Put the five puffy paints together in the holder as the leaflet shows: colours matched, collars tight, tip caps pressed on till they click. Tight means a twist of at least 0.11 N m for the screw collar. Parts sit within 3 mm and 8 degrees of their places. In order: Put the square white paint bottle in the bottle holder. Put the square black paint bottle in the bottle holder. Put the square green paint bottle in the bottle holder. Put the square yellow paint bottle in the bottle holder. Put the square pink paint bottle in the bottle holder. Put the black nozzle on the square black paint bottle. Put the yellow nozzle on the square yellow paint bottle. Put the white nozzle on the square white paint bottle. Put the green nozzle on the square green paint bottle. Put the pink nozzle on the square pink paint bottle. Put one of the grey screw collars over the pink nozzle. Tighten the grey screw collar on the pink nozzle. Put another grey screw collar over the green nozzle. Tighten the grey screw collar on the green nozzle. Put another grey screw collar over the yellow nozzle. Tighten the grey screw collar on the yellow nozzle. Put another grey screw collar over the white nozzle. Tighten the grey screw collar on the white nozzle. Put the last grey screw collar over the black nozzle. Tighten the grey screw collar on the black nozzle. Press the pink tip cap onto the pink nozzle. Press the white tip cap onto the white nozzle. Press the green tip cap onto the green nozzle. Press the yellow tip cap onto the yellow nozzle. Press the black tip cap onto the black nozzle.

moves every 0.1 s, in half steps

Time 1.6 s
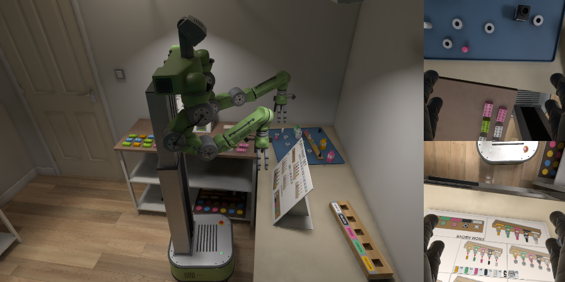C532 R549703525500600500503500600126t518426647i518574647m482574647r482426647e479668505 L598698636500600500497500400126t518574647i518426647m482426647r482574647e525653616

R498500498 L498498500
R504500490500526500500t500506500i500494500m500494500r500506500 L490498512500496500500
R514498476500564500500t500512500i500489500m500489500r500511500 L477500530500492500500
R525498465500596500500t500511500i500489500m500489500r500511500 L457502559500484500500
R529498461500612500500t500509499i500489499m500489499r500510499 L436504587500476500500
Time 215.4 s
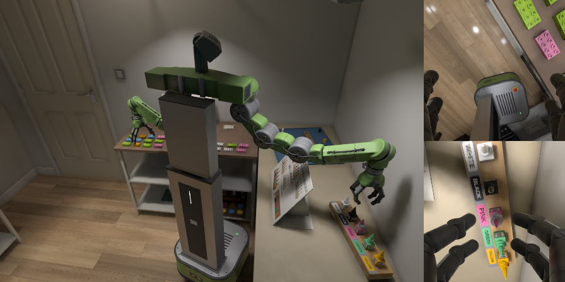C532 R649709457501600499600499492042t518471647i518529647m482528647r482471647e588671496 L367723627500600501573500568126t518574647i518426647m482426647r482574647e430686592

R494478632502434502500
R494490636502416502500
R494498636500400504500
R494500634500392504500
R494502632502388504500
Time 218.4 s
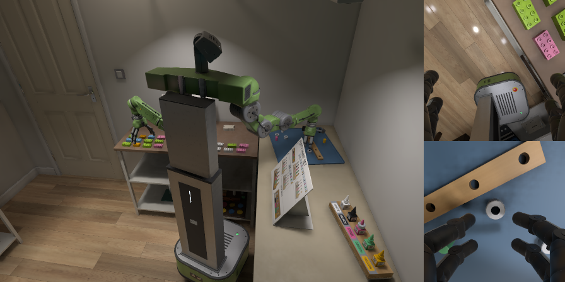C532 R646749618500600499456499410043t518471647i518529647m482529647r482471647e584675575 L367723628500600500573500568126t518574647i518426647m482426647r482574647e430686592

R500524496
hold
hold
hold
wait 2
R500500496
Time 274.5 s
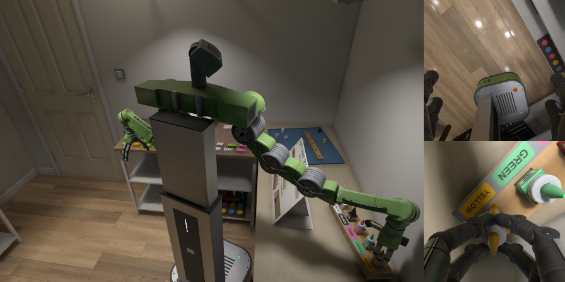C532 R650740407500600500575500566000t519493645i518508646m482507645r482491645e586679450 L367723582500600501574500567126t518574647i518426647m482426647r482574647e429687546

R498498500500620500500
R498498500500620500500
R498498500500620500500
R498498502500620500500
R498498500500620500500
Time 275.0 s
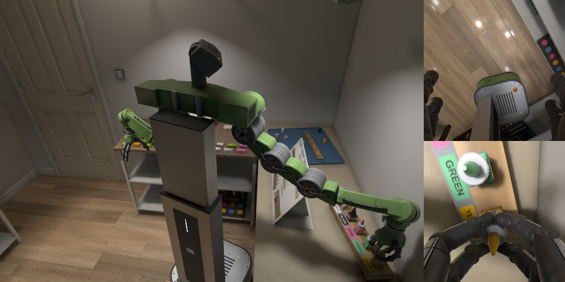C532 R650740407499600500594501466000t519493645i518508646m482507645r482491645e586679450 L367723582500600501574500567126t518574647i518426647m482426647r482574647e429687546

R498498500500620498500
R498498500500612498500i500487494r500512495
R498498502500574500500t499503498i500493496m500494497r500507497
R498496502500530500500t499494500i500503499m500504500r500497500
Rt499488501i500510501m500512501r500491501
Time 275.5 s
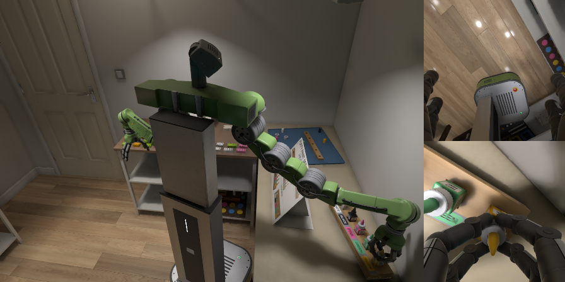C532 R650740407500600500554500416004t519490645i518509645m482509645r482489646e586680449 L367723582500600501574500567126t518574647i518426647m482426647r482574647e429687546

Rt499488501i500512501m500512501r500490501
Rt499490501m500511501r500490501
Rt500496501i500505501m500505501r500495501
Rt500500501i500501500m500501500r500499500
R498498500500492500500t500499500i500502500m500501500r500499500
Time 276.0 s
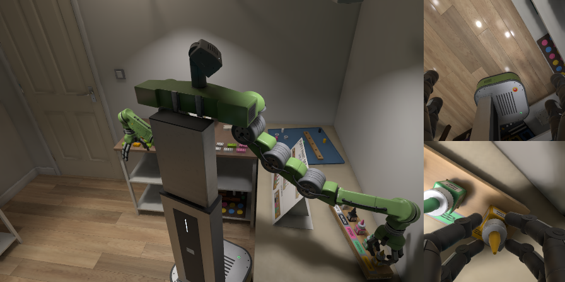C532 R650740407500600500555500417025t518479647i518520647m482520647r482479647e586680450 L367723582500600501574500567126t518574647i518426647m482426647r482574647e429687546

R498498500500454500500m500501500
R498498502500412500500t500499499
R498498502500388500500
R498498502500382500500
R500498500500382500500
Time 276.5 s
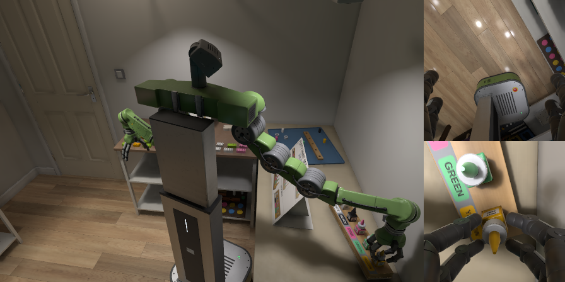C532 R650740407500600500599500484028t518478646i518522646m482521646r482479647e586679450 L367723582500600501574500567126t518574647i518426647m482426647r482574647e429687546

R498500500500382500500
R498498500500382500500
R498498502500382500500
R498498502500382500500
R498498502500382500500t500502500i500498500m500497500r500503500
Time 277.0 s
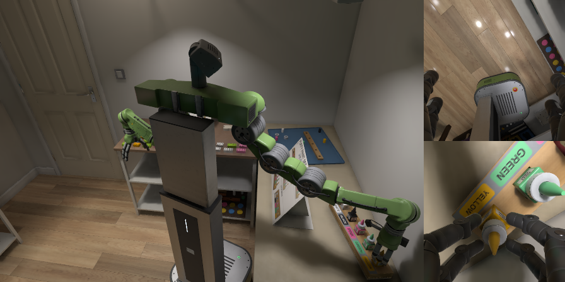C532 R650740407500600500563500577028t518478646i518522646m482521646r482479647e586678450 L367723582500600501574500567126t518574647i518426647m482426647r482574647e429687546

R498496500500382500500t500501500i500497499m500497499r500503499
R498498500500382500500t500505499i500492498m500492498r500509498
R498498502500382500500t500500501i500500501m500500501r500501500
R498498502500382500500t500503499i500496499m500496499r500505499
R498498502500382498500t500500501i500501501m500501501r500500501
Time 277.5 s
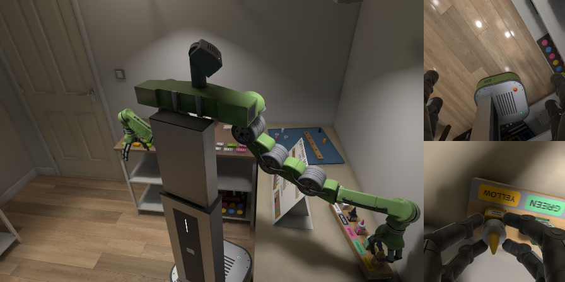C532 R650740407500600500465500594020t518481646i518517646m482516646r482484646e586676450 L367723582500600501574500567126t518574647i518426647m482426647r482574647e429687546

R498498500500390498500t500504500i500496500m500496500r500503500
R498500500498428500500i500497501m500497501r500503501
R498500502500470500500t500505500i500496500m500496500r500504500
R500500502500494500500t500504500i500496500m500495500r500504500
Rt500504500i500495500m500495500r500505500
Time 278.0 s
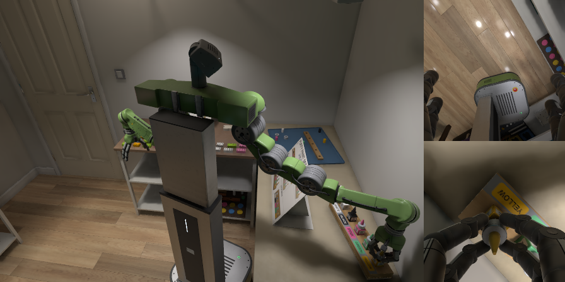C532 R650740407500600500429500570011t518487646i518513646m482512647r482488646e586676450 L367723582500600501574500567126t518574647i518426647m482426647r482574647e429687546

Rt500505500r500502500
Rt500501500i500499500m500499500r500501500
R498498500500508500500t500503498i500494497m500494497r500506497
R498500500500550500500t500507496i500488494m500488494r500512494
R498500500500596500500t500510495i500485493m500485493r500515493
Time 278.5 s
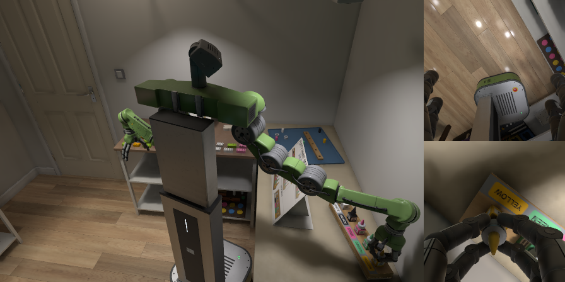C532 R650740407500600500446500584006t518489646i518510646m482509645r482492645e586676449 L367723582500600501574500567126t518574647i518426647m482426647r482574647e429687546

R498498502500620500500i500487494m500487494r500512495
R498498502500622500500r500512495
R498498500500610500500i500488495
R498498500500596500500
R498496500500588500500m500488495
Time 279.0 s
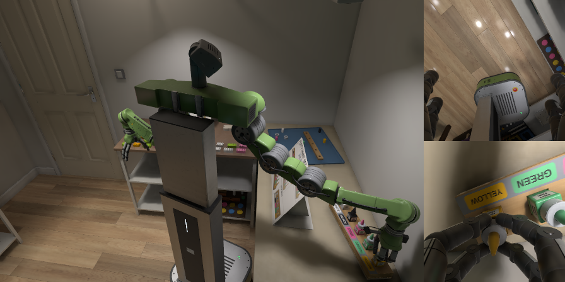C532 R650740407500600500532500595004t519490645i518509645m482507645r482493645e586678449 L367723582500600501574500567126t518574647i518426647m482426647r482574647e429687546

R498498502500586500500
R498498502500584500500
R498498502500584500500
R498496500500586500500
R498496500500586500500
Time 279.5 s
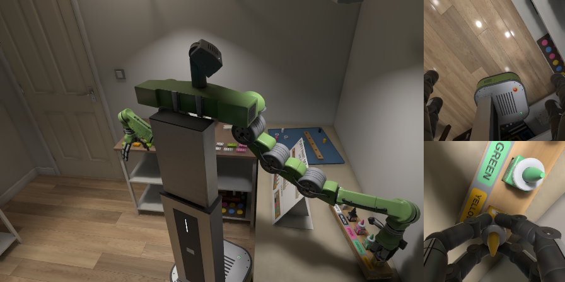C532 R650740407500600500592500540002t519491645i518508645m482506645r482495644e586679450 L367723582500600501574500567126t518574647i518426647m482426647r482574647e429687546

R498496500500586500500
R498496502500586500500
R496496502500586500500
R496496502498582500500
R498496502500484500500
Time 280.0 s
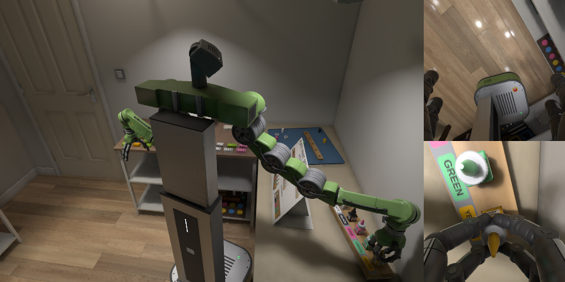C532 R650741406499600500596501474000t519490645i518506644m482508646r482499643e586679450 L367723582500600501574500567126t518574647i518426647m482426647r482574647e429687546

R498496502
hold
hold
hold
R498498500500532500500
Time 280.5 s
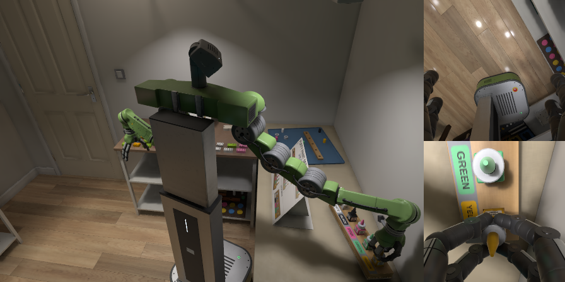C532 R650740407499600500600501495000t519491645i518507645m482505645r482497644e586679449 L367723582500600501574500567126t518574647i518426647m482426647r482574647e429687546

R498498500500564500500
R498498502500582500500
R498498502500580500500
R498496502500474500500
hold
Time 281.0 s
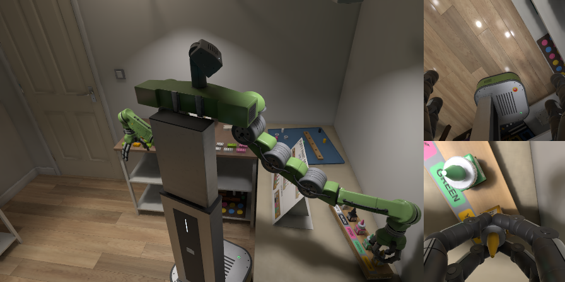C532 R650740406499600501596501471000t520491645i518506644m482507646r482498643e587679449 L367723582500600501574500567126t518574647i518426647m482426647r482574647e429687546

hold
Rt499508497i500490496m500491496
R498498500m500489495
Rt499504498i500495498m500494497r500504498
R498496500t500500499i500499500m500499500r500501500
Rt500499500i500501500m500501500r500499500
R498494500t500498500i500502500m500502500r500498500
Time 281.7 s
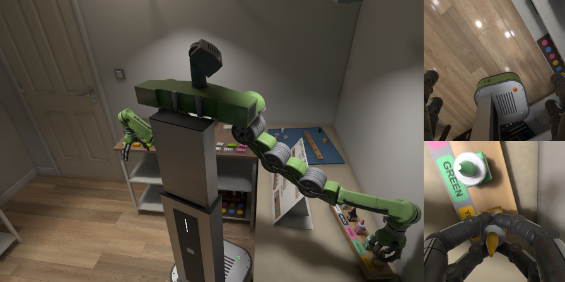C532 R650740406499600501596501474001t520490645i518507645m482507646r482497644e587678449 L367723582500600501574500567126t518574647i518426647m482426647r482574647e429687546

Rt499498500i500502500m500502500r500497500
R498494502t499497500i500503500m500502499r500497500
Rt499493501i500508501m500508500r500489502
Rt499491501i500511502r500485503
Rt498491501i500513502m500507501r500482504
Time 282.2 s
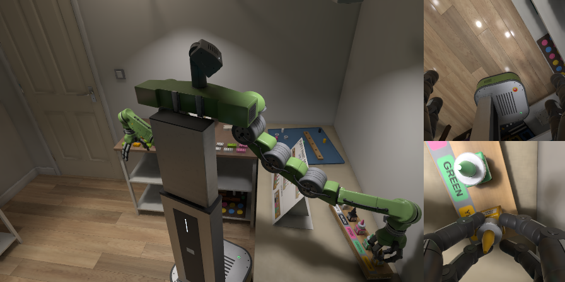C532 R650740406499600501596501473018t519481646i518515646m482515646r482487645e587678449 L367723582500600501574500567126t518574647i518426647m482426647r482574647e429687546

Ri500507501m500504501r500484503
Rt499500500i500502501r500495501
R498500500t500501500i500502500m500505500r500499500
Rm500504500
Rr500501500
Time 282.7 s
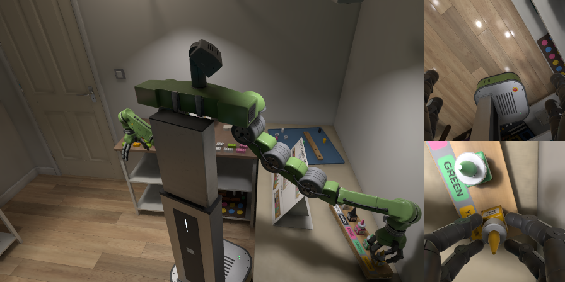C532 R650740406499600501596501473026t518479647i518521646m482520646r482478647e587678449 L367723582500600501574500567126t518574647i518426647m482426647r482574647e429687546

hold
hold
R498474502
R498448502
R498412500
R498392502
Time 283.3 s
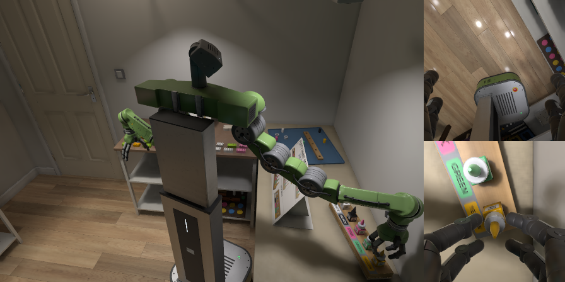C532 R650731407499600500596501473027t518479647i518521646m482521646r482479647e587677449 L367723582500600501574500567126t518574647i518426647m482426647r482574647e429687546

R498390506
R496412520t500499500m500501500
R492440556500494502500
R491464592500488500500
R487484622502474502500
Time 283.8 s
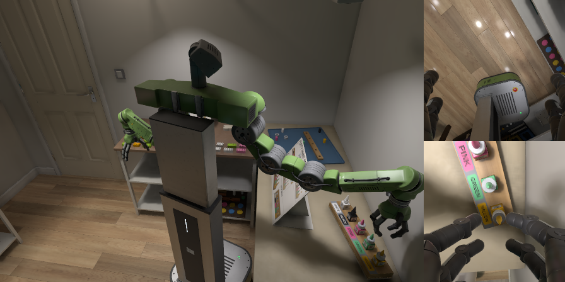C532 R649711416500600500597499477027t518478647i518521646m482522646r482479647e586674454 L367723581500600501574500567126t518574647i518426647m482426647r482574647e429687546

R485494638502460502500
R485502644502444502500
R485504642502432502500
R485506640502424502500
R485506640502420502500
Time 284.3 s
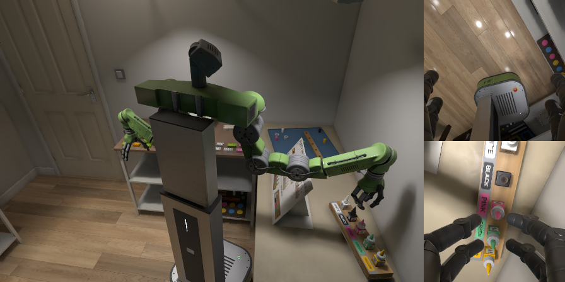C532 R646711452501600500596499526027t518478647i518521646m482522646r482479647e578676473 L367723582500600501574500567126t518574647i518426647m482426647r482574647e429687546

R485506642502418502500
R487504642500416502500
R487506642500418502500
R487506642502418502500
R487504642502418502500
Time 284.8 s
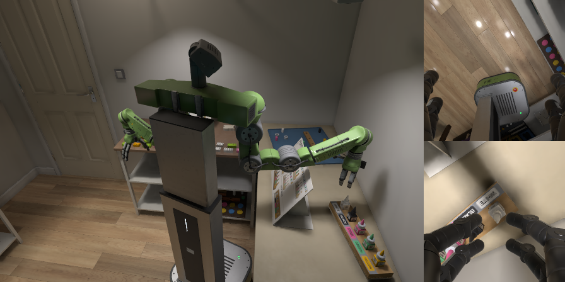C532 R644712488500600499555500584027t518478647i518521646m482522646r482479647e572676489 L367723582500600500574500567126t518574647i518426647m482426647r482574647e429687546

R487504640502418502500
R489504638502418500500
R489504638502420500500
R491504640502420500500
R491504640502420500500
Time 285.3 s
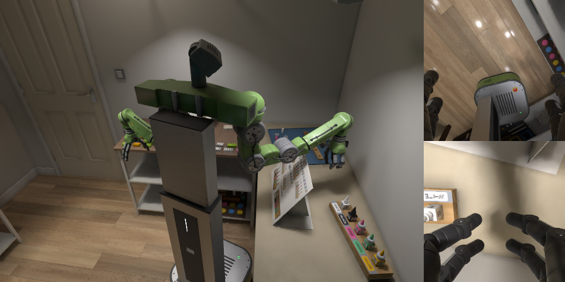C532 R642714524499600499485501599027t518478647i518521646m482522646r482479647e572674503 L367723582500600500574500567126t518574647i518426647m482426647r482574647e429687546

R491504638504420500500
R491502638504420498500
R487502636504422498500
R483504636502428498500
R477506636502440498500
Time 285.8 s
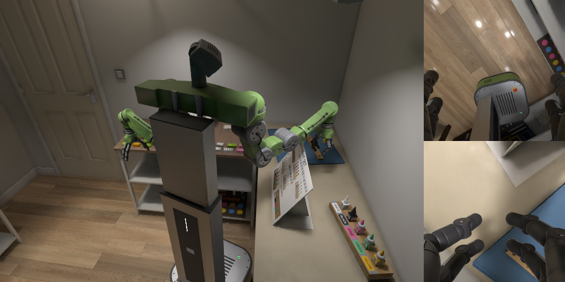C532 R640715560499600499425500567027t518478647i518521646m482522646r482479647e577670520 L367723582500600500574500567126t518574647i518426647m482426647r482574647e429687546

R471512632502452498500
R467530620504470498500
R469550600504484500500
R480572564
R492584528502498498500
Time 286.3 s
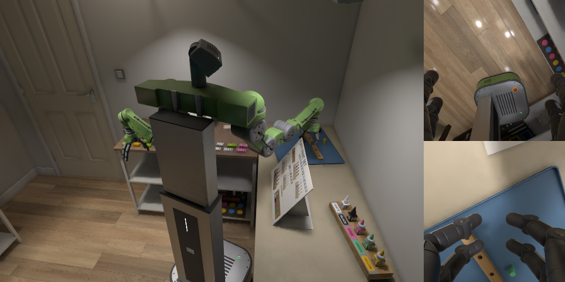C532 R633723587499600499411499545027t518478647i518521646m482522646r482479647e577670536 L367723582500600500574500567126t518574647i518426647m482426647r482574647e429687546

R498574504
R500550498
R502526496
hold
hold
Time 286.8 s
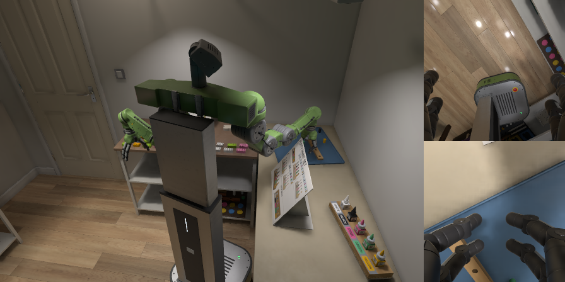C532 R633737589499600500410499545027t518478647i518521646m482522646r482479647e577675536 L367723582500600500574500567126t518574647i518426647m482426647r482574647e429687546

hold
hold
hold
R500498496
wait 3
B502501501
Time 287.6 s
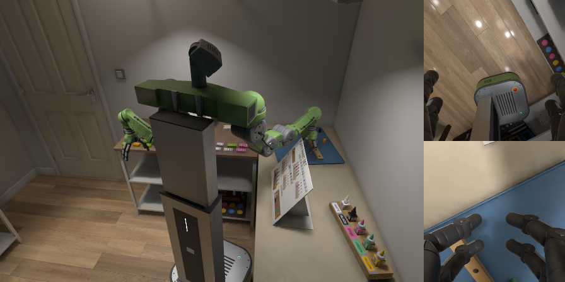C532 R633737589500600500411500545027t518478647i518521646m482522646r482479647e577675536 L367723582500600500574500567126t518574647i518426647m482426647r482574647e429687546

B510502505
B521505510
B531508515
B540511519
B548513523
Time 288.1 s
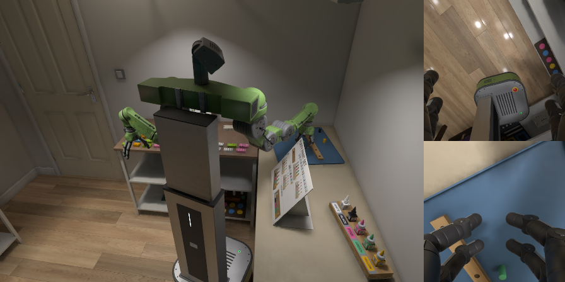C532 R632737605499600500409499541027t518478647i518521646m482522646r482479647e578675551 L367723588500600501571499570126t518574647i518426647m482426647r482574647e430687555

B553515525
B555515527
B555515527
B552514525
R499498494 B547513523
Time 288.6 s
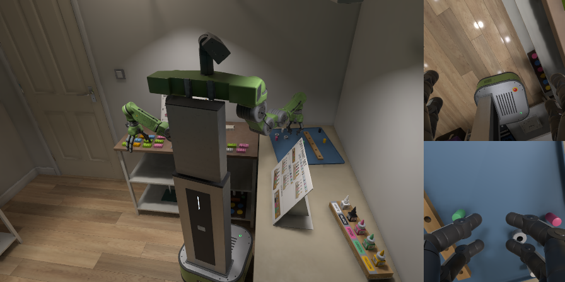C532 R628737648499600500406500533027t518478647i518521646m482522646r482479647e579675588 L365723607500600500564500577126t518574647i518426647m482426647r482574647e432687579

B540511520
B532508516
B522505510
B511503505
hold
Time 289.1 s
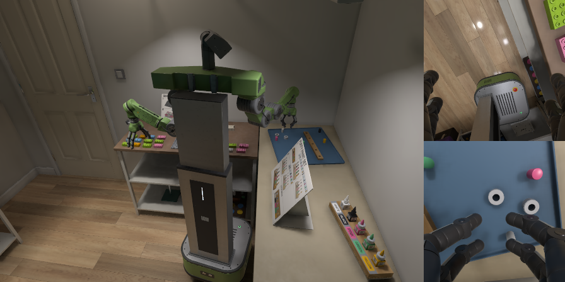C532 R624737671500600500404500528027t518478647i518521646m482522646r482479647e578676608 L364724616500600500560500580126t518574647i518426647m482426647r482574647e432687591

hold
hold
hold
hold
hold
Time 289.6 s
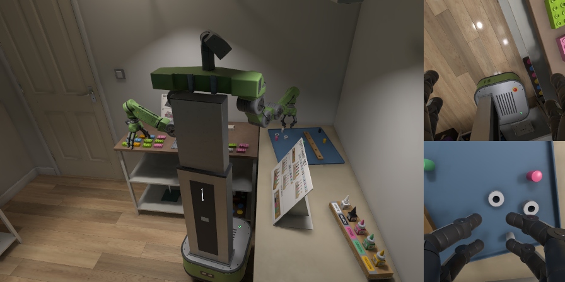C532 R624737670499600500404499528027t518478647i518521646m482522646r482479647e579675608 L364723615500600500561500580126t518574647i518426647m482426647r482574647e432687591

hold
hold
hold
hold
R496514491
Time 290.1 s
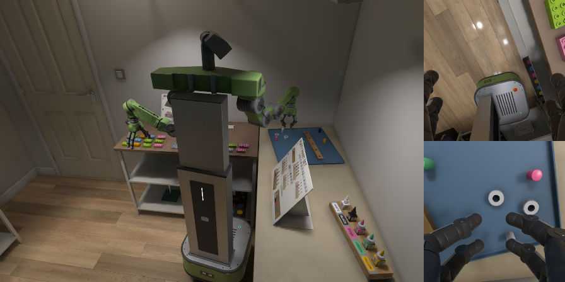C532 R624737670500600500404500528027t518478647i518521646m482522646r482479647e579676608 L364723615500600500561500580126t518574647i518426647m482426647r482574647e432687591

R493532484
R488550475
R489556471500502498500
R491550474
R493534482
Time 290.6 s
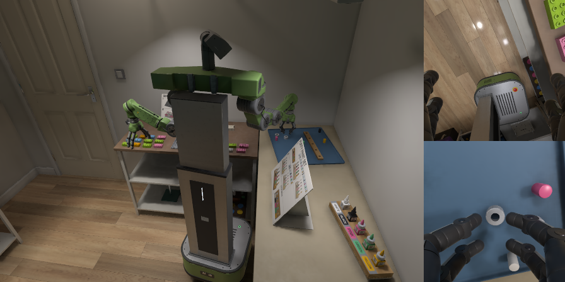C532 R622747665500600500404500529027t518478647i518521646m482522646r482479647e576684603 L364723616500600500561500580126t518574647i518426647m482426647r482574647e432687591

R497516493
hold
hold
R498498498
R499502496t500503500i500498500m500498500r500503500
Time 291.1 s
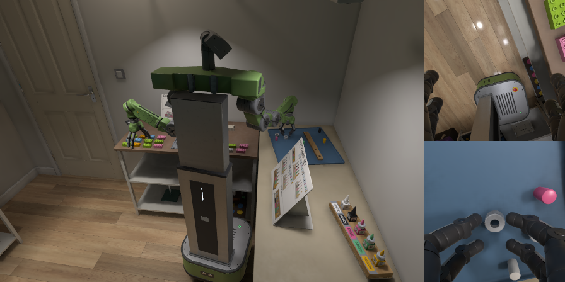C532 R622751664500600500404500529027t518478647i518521646m482522646r482479647e575685602 L364723616500600500561500580126t518574647i518426647m482426647r482574647e432687591

R498516498t500503499i500497499m500497499r500504499
R498532498t500506498i500492498m500491498r500509497
R498536498t500504500i500497500m500496500r500504500
R500530498i500497501m500497501r500503501
R500516498t500502501i500498501m500498501r500502501
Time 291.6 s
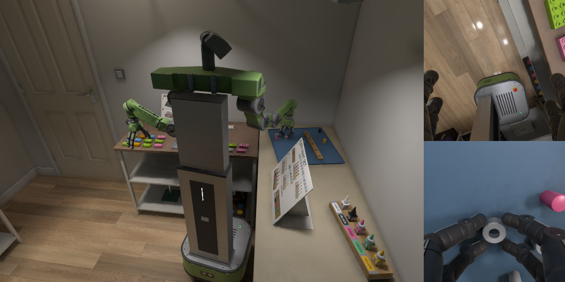C532 R622758664500600500404500529017t518484646i518516646m482516646r482485646e575687603 L364723616500600500561500580126t518574647i518426647m482426647r482574647e432687591

Rt500504501i500497501m500496501r500504501
Rt500504500i500496500m500495500r500505500
Rt500505500i500496500m500495500
Rt500502499i500498499m500497499r500503499
Rt500504498i500494497m500493497r500507497
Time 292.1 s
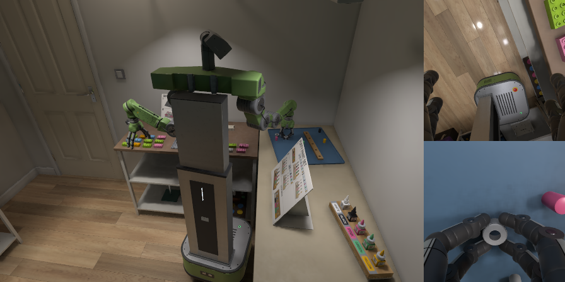C532 R621758664500600500404500529009t518488647i518513647m482512647r482489647e575687602 L364723616500600500561500580126t518574647i518426647m482426647r482574647e432687591

Rt500506497i500490496m500489495r500511495
Rt500507497
R500496498i500491497m500494498r500507498
R500478498m500493497r500507497
R501460492500498500500
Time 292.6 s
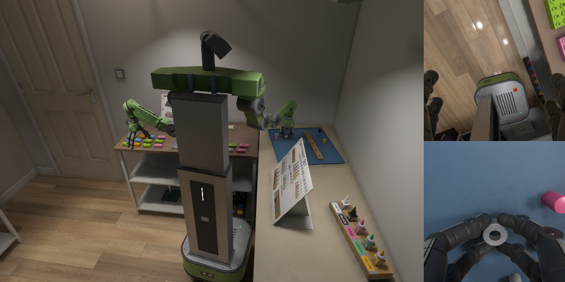C532 R621758664500600500404500529006t518490646i518511646m482508645r482492645e575687602 L364723616500600500561500580126t518574647i518426647m482426647r482574647e432687591

R511456465500484500500
R521468435500464500500t500507497i500490496m500492496r500509496
R530486404500432502500i500489495m500490496r500510495
R536500387498406502500t500508496i500487494m500489495r500511494
R536510385498398500500i500488495r500511495
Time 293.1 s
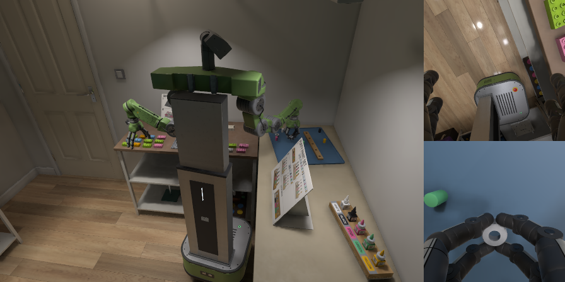C532 R627751646500600501401500486001t519492645i518510645m482507644r482493645e574690590 L364723616500600500561500580126t518574647i518426647m482426647r482574647e432687591

R532512396498410500500
R523510421498440500500t499505498
R516508448498472500500
R509504475498490500500
R502500490
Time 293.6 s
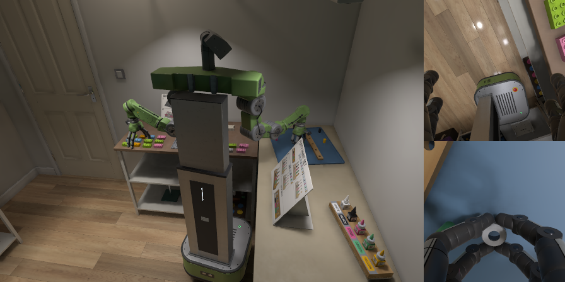C532 R632753629500600500418500443001t519492644i518509645m482506644r482493645e572693581 L364723616500600500560500580126t518574647i518426647m482426647r482574647e432687591

hold
hold
hold
hold
B497502500
B488508500
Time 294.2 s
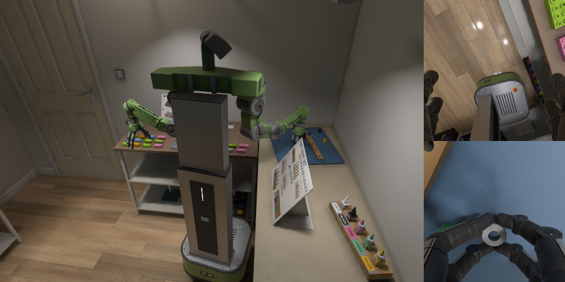C532 R632753628500600500418500443001t519492645i518509645m482506644r482493645e572693580 L363723615500600500561500580126t518574647i518426647m482426647r482574647e431687591

R498498498 B474517500
B462525500
B454530500
B451532500
B453531500
